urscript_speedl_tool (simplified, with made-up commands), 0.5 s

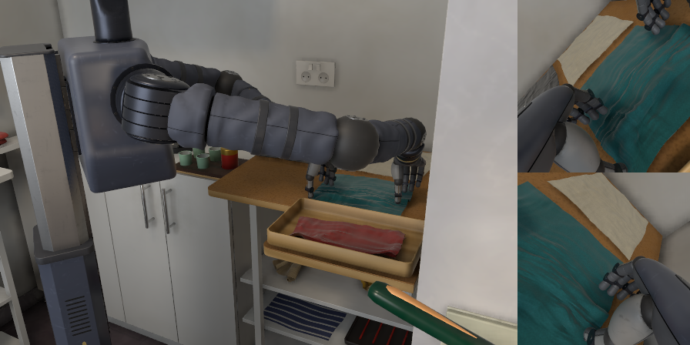R 344 530 1146, 1 100 2, 34 -2 94, 54, tips 15 13 125, 21 81 125, 4 81 125, -12 82 122, -28 84 110. L 147 526 1189, 7 99 8, -68 10 -73, 69, tips 16 -3 124, 21 -87 125, 4 -87 125, -13 -88 122, -28 -90 109. Base. Camera 1421, -1 37 93, 100 3 0

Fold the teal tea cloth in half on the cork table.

right: speedl(in_tool([-0.001, 0.002, -0.006, 0.00, 0.00, 0.00]), a=5)
right: rq_move(112)
right: set_thumb([0.000, 0.000, 0.000])
right: set_index([0.000, 0.000, 0.000])
right: set_middle([0.000, 0.000, 0.000])
right: set_ring([0.000, 0.000, 0.000])
right: set_little([0.000, 0.000, 0.000])
left: speedl(in_tool([0.001, 0.000, -0.007, 0.00, 0.00, 0.00]), a=5)
left: rq_move(78)
left: set_thumb([0.000, -0.002, 0.000])
left: set_index([0.000, 0.000, 0.000])
left: set_middle([0.000, 0.000, 0.000])
left: set_ring([0.000, 0.000, 0.000])
left: set_little([0.000, 0.000, 0.000])
set_base([0.000, 0.000, 0.000])
